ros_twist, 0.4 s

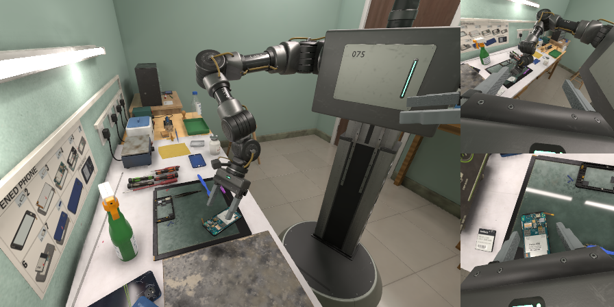R 569 -221 51, 57 1 -82, 2 -100 0, 75. L 380 125 407, 6 -96 -26, -100 -7 3, 110. Camera 897 156 521, -62 -62 -48, -71 71 0

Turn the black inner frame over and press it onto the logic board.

right_twist: {linear: {x: 0.097, y: -0.181, z: 0.064}, angular: {x: 0.01, y: -0.01, z: 1.09}}
right_gripper: {position: 0.075}
left_twist: {linear: {x: 0.000, y: 0.000, z: 0.000}, angular: {x: 0.00, y: 0.00, z: 0.00}}
left_gripper: {position: 0.110}
